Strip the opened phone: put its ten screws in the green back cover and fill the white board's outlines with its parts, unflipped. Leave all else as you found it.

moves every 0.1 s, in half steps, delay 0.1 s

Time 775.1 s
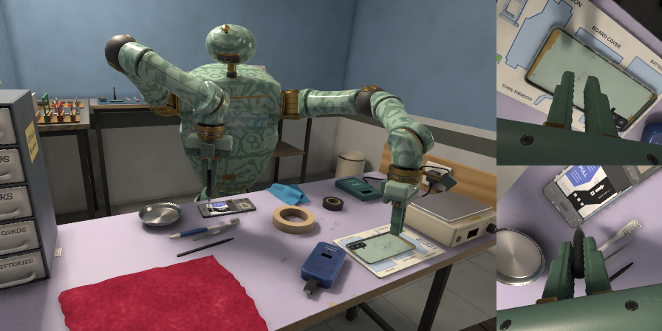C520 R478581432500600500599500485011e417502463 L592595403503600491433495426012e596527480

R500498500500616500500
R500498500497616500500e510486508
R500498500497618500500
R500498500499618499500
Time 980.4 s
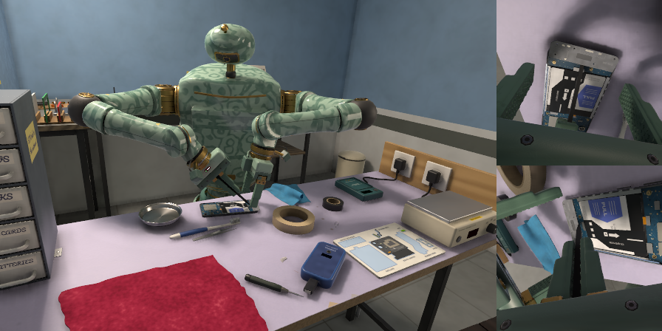C520 R496592445571570512431572488005e389540459 L505598448480598495524500403088e585535470

R451486488500502500500 L501500501
R429482484500504500500e445490534 L506502503500500494500
R417478481500504500500e436490542 L513506505503502489500
R412478477500504500500e438494545 L520508507505502485500
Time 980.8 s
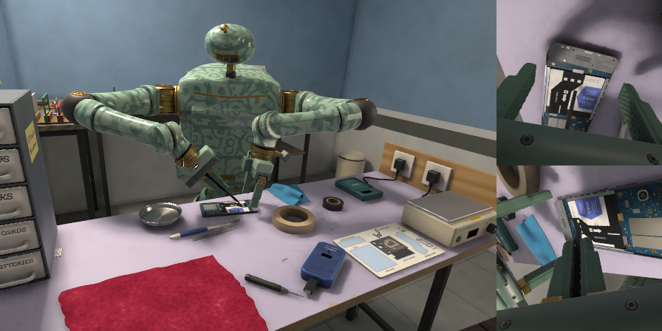C520 R486590443571570510431572490005e381539464 L506599448482598496524500403085e585535470

R412478477500504500500e441496548 L522512507505502482500
R413476479500504500500e451494547 L522510507504504480500
R419478482501504501500 L520510507504504483500
R436484486 L514514506502502490500
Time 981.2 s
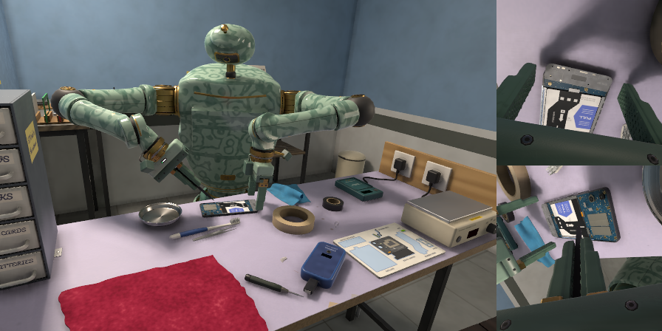C520 R466585438572569508431572492005e368538475 L510601449495600499522500402085e582532469

R457490488500502500500 L508518503500500494500
R480494493 L504512502
hold
hold
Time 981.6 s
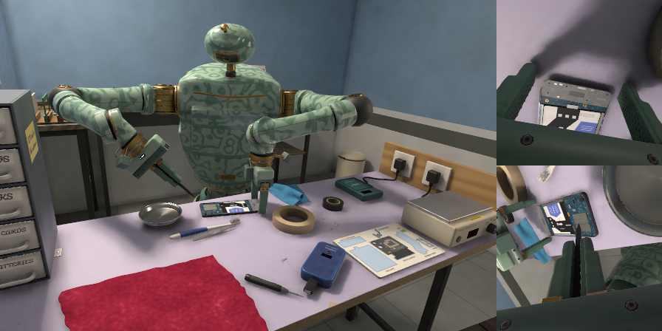C520 R456582436572569507431572493005e364538480 L512604450500600500521500402085e581532468

hold
R499500501 L500498500500500500497
hold
L499500501500500500497
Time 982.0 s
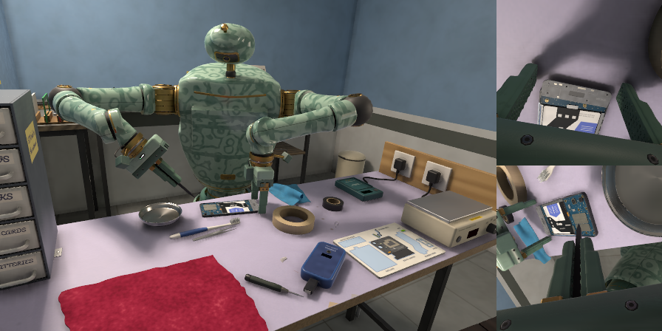C520 R456582436572569507431572493005e364538480 L512604450500600500521500402082e581532468

R501498501 L499500501
L500498500500500500497
hold
L501498501500500500497
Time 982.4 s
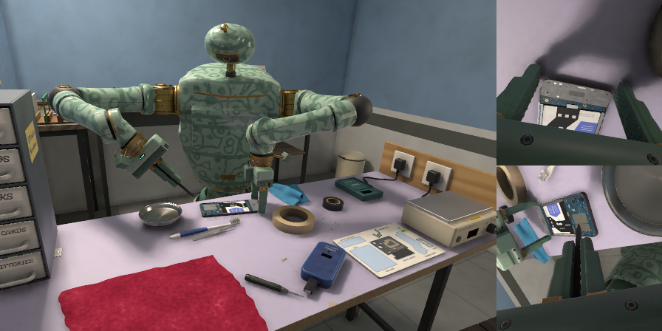C520 R456582436572569507431572493005e364538480 L512604450500600500521500402076e580532468

hold
L500500503500500500497
L499500501
L500500500500500500497
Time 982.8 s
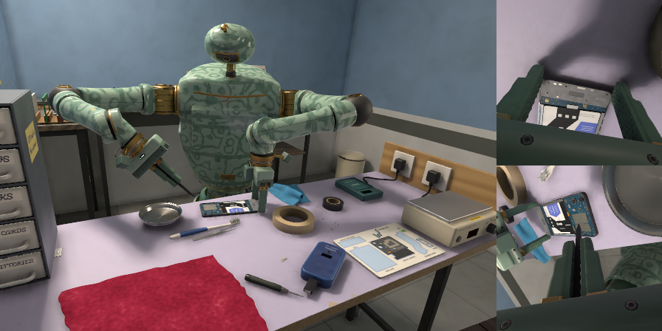C520 R456582436572569507431572493005e364538480 L512604450500600500521500402070e581532468

hold
hold
L500498503500500500496
L500498503500500500509
hold
L500500500
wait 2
L500474500500502500500
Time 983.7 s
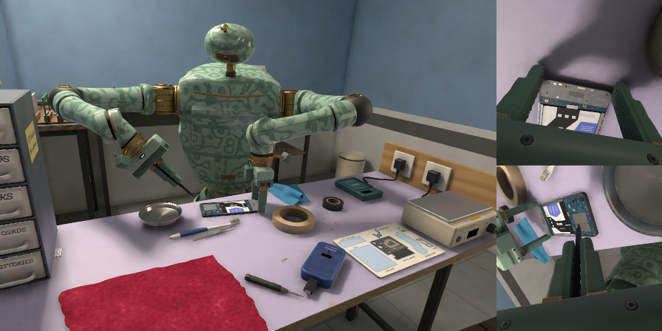C520 R456582436572569507431572493005e364538480 L512604450500600500521500402070e581532468

L504450499500504500500
L519436488499512499500
L534434475500524497500
L551456461500534497500
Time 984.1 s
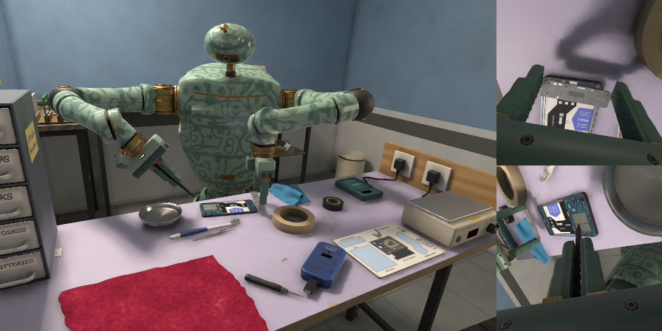C520 R456582436572569507431572493005e364538480 L514595448500600500516500401070e582527470

L565482452499540496500
L570496447500544494500
L572498445500546494500
L573500447497546494500
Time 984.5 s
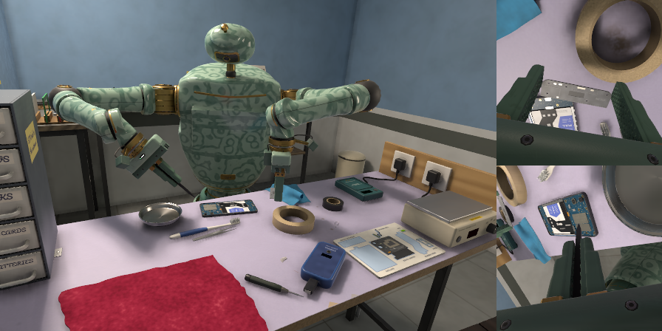C520 R456582436572569507431572493005e364538480 L527590438503600500487501401070e587522474

L573500447496546496500
L570498447496546496500
L570498447497544494500
L570498447497544494500
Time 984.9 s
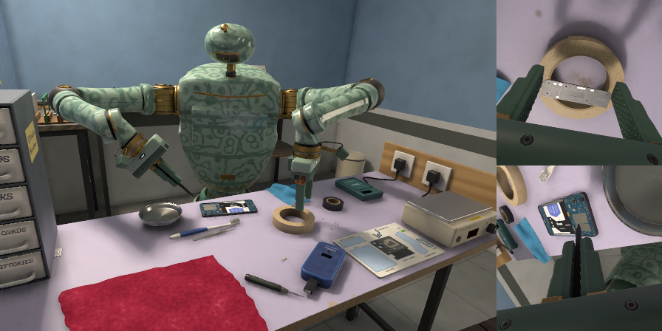C520 R456582436572569507431572493005e364538480 L542590426505600498454500411070e591521477

L569498445496546496500
L572500445496546496500
L569500448496544496500
L560508453496540496500
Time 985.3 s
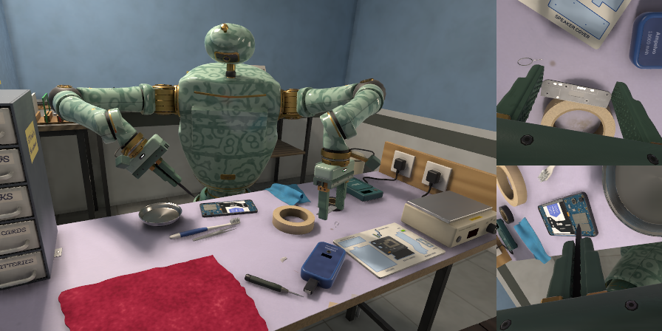C520 R456582436572569507431572493005e364538480 L558590413506600494427501432070e592522478

L550516460497534497500
L535522473497524497500
L519524485497514500500
L509514495497508500500
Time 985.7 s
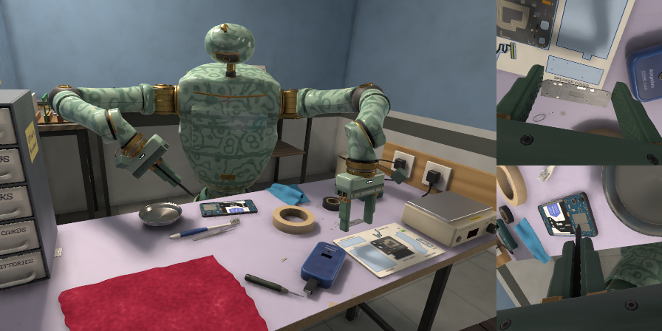C520 R456582436572569507431572493005e364538480 L568593404506599491412501452070e591525476

hold
L499498501500500500500
hold
hold
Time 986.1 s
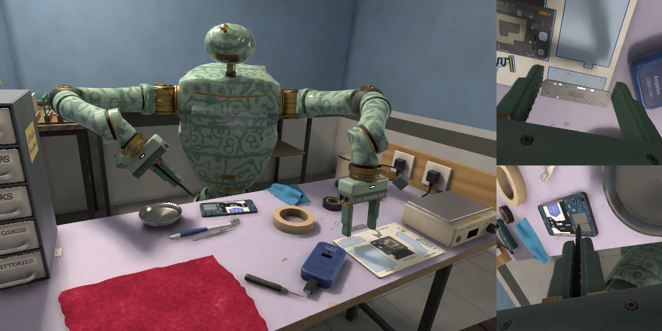C520 R456582436572569507431572493005e364538480 L570595403505599490411500455070e592527476

L499516501
L499532501
L499534501
L499526501
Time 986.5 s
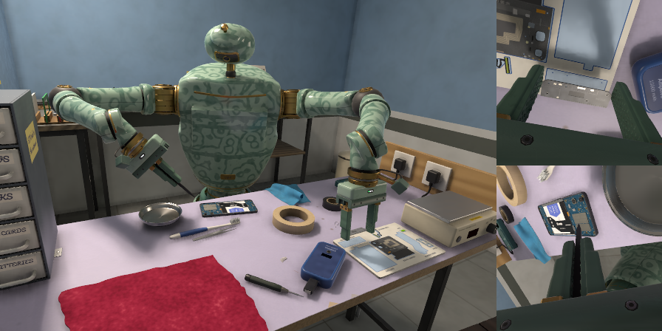C520 R456582436572569507431572493005e364538480 L569599403505599491411500455070e591529475

L500514503
L501504501
hold
hold
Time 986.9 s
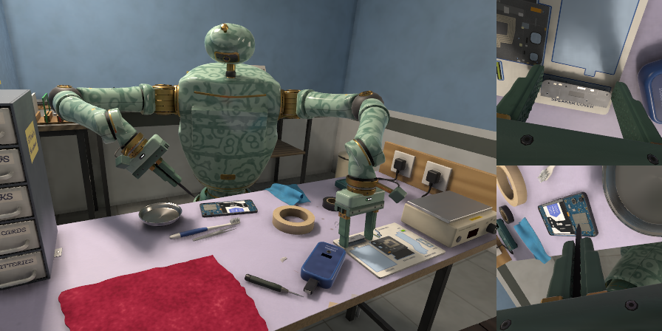C520 R456582436572569507431572493005e364538480 L569603403505599490411500455070e592531475

hold
L500502500
L500504500
L499506501
L500506503
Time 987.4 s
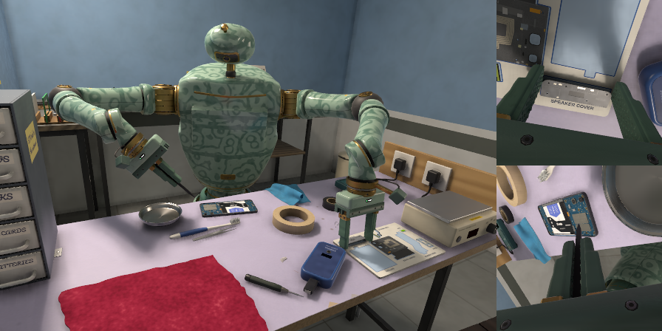C520 R456582436572569507431572493005e364538480 L569603403505599490411500455070e591531475

L501506501
L500498500
hold
hold
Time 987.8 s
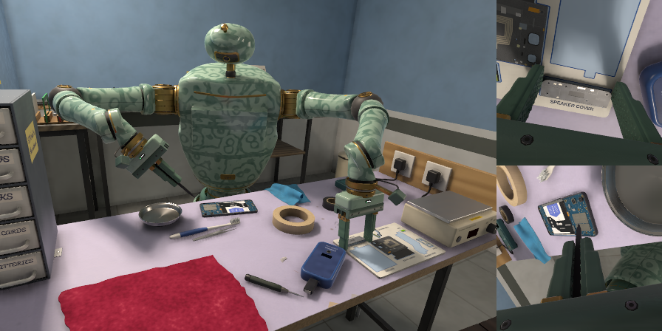C520 R456582436572569507431572493005e364538480 L569604403505599490411500455070e591531475

L500498503
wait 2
L501498501500500500510
L501498501500500500506
hold
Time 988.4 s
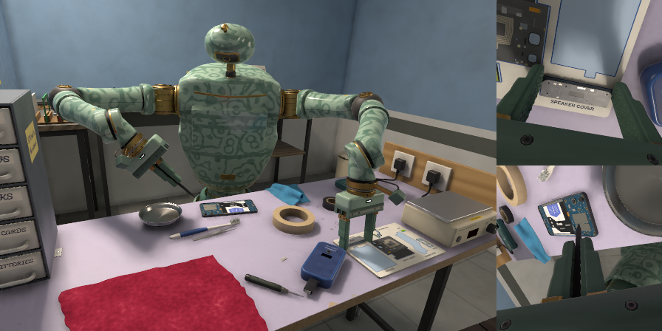C520 R456582436572569507431572493005e364538480 L569604403505599490411500455070e591531475

hold
hold
hold
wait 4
L498470504
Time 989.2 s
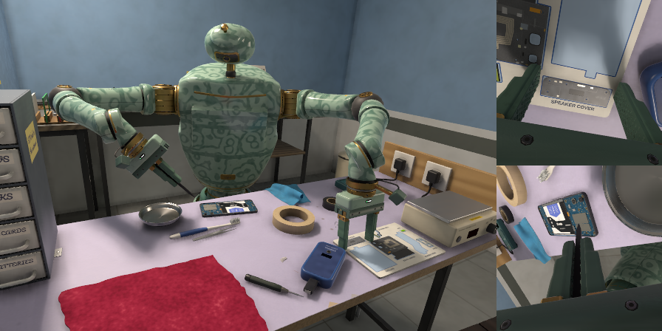C520 R456582436572569507431572493005e364538480 L569604403505599490411500455076e591531475

L495442507
L494438511
L495452510
L498474507
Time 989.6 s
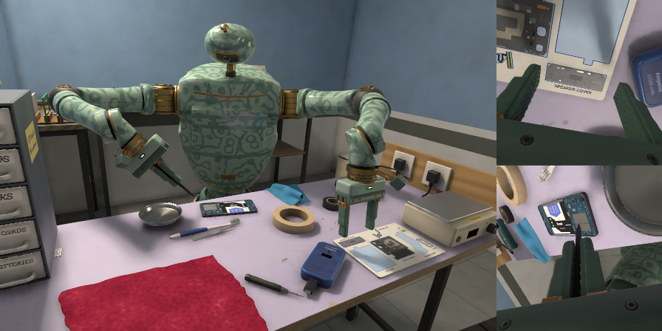C520 R456582436572569507431572493005e364538480 L569595405505599490411500455076e592526477

L500490503
hold
hold
R504500504 L474500516501486501492
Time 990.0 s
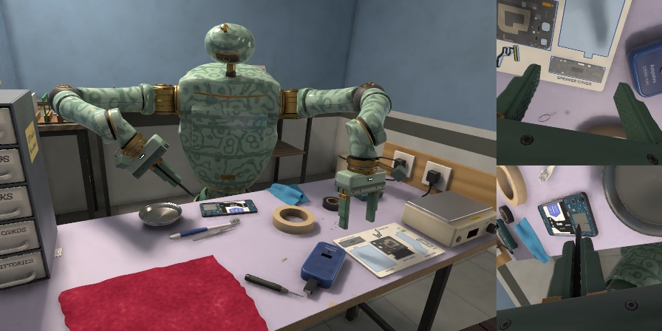C520 R456582436572569507431572493005e364538480 L568591405505599490411500455076e593525477

R510502508500498503500 L446500533506472503500
R512504510 L426500543507460505500
R514504509500498503500 L413500550507452507500
R516506512498496504500 L407500555507450507500
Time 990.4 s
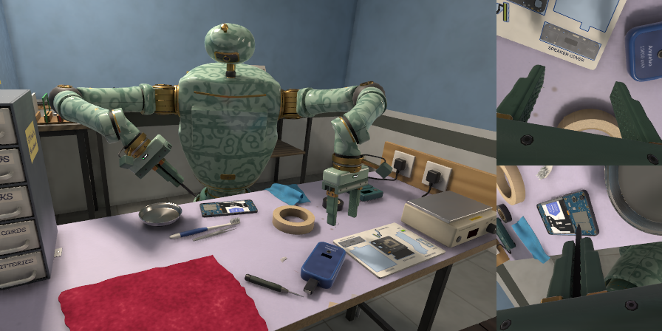C520 R458583437571570507430571493005e365538479 L559591411505600494421500439068e592524477

R521506514498496504500 L407502555507450507500
R521508514498496504500 L405502554507450510500
R521508514498496504500 L404502552505450512500
R522506515500496506500 L405502554504450510500
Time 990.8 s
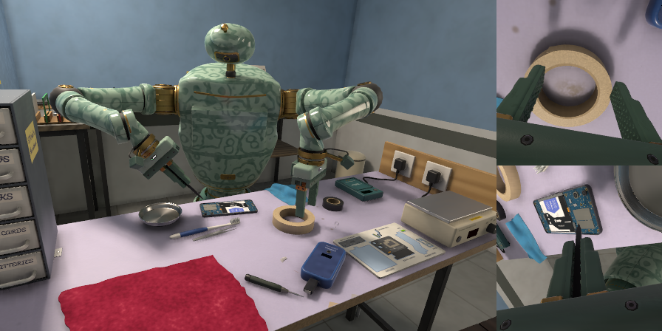C520 R462585439568573509428569490005e367537477 L539592423501600500449500414068e589524474

R521506514 L407500552504450510500
R518506511498498504500 L406500551502450511500e477510483
R514506509498496504500 L406502551501450513500
R511502509 L406502551501450513500
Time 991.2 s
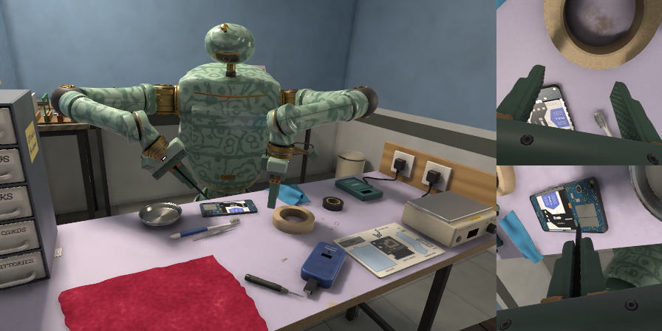C520 R467587442565575510426566488005e370537474 L518592435494600501485500401068e584527471

R510502508 L413504547502454511500
R508502506499500501500 L433508537500462508500
R507502505500498503500 L455514525498472507500
L478510515500486506500
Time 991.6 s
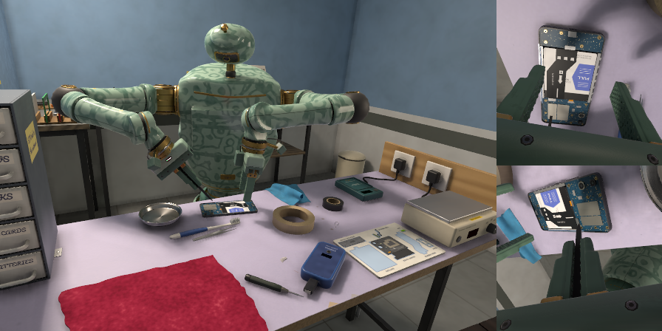C520 R469587443564576511425565487005e371537472 L500593445488599497519500402068e577531467

R501498501500500500500 L496502504501496501500
L500498500
L500498500500500500500
L499502501
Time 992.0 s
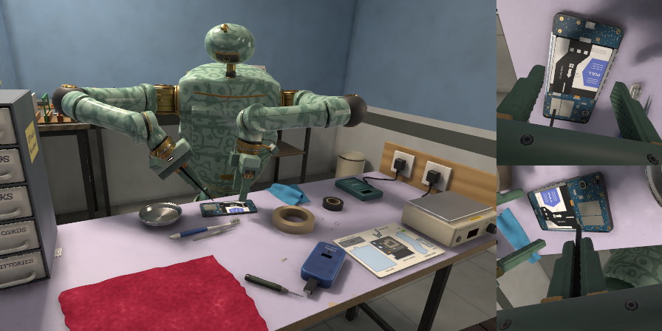C520 R469587443564576511425565487005e372536472 L498595446486599496525500403068e576532466

L492518500
L485534495
L487536495
L493530498
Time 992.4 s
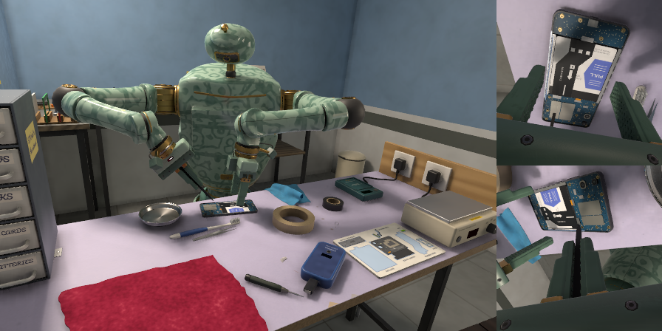C520 R469587443564576511425565487005e372536472 L496599446486599496525500403068e574535465

L497516500
L499504501
hold
hold
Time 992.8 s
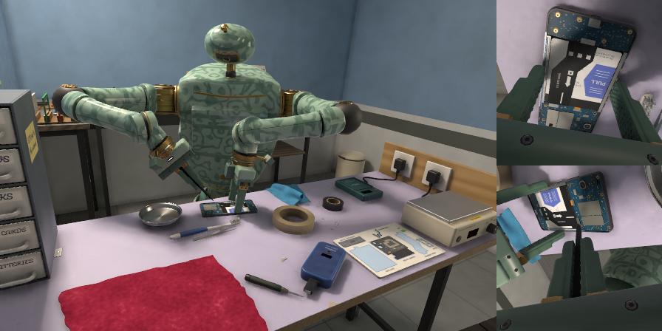C520 R469587443564576511425565487005e372536472 L495603445486599496525500403068e573538464

hold
L500502500
L500504500
L500498500
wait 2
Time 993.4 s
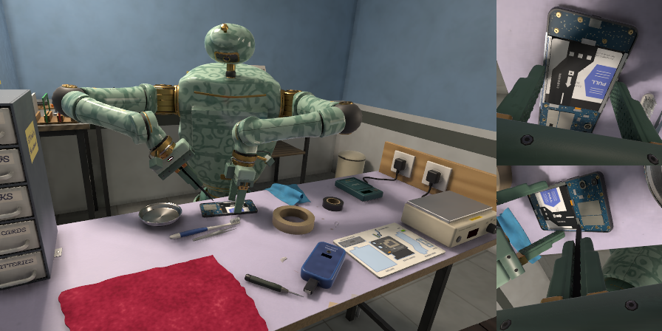C520 R469588443564576511425565487005e372537472 L495603445486599497525500403068e573538464

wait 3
L501500501
L500502503
L499506501
L499508501
hold
hold
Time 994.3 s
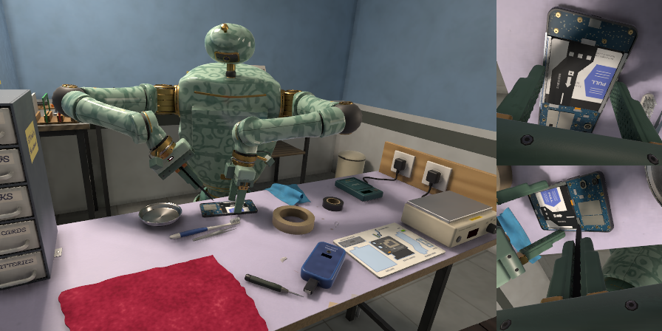C520 R469587443564576511425565487005e372536472 L495603445486599497525500403068e573538464

R508508503
R514516506500502500500 L499508501
R511514506
hold
